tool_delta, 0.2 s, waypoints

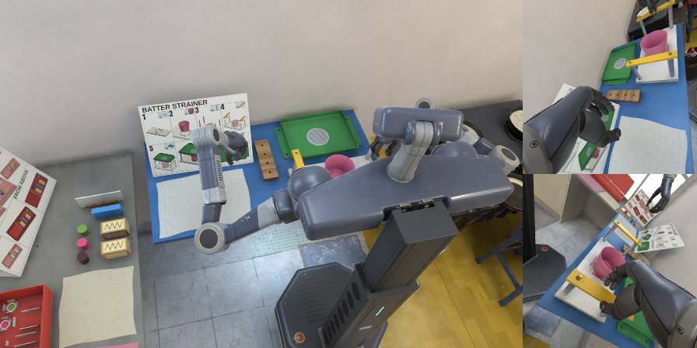R 495 1273 980, -2 100 -1, -97 -2 -25, 29, tips 15 24 124, 24 68 125, 7 68 125, -10 43 56, -22 42 51. L -64 1187 880, 0 100 0, -62 0 -79, 36, tips 15 -21 124, 21 -72 125, 4 -72 125, -12 -73 122, -28 -75 109. Base. Camera 1442, 2 83 56, 100 -2 0

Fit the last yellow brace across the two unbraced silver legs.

R492500475500500500507t500497500i500504500m500505500r501497503l501497503 L499460504501498509499t500500500i500500500m500500500r500500500l500500500 B500500500
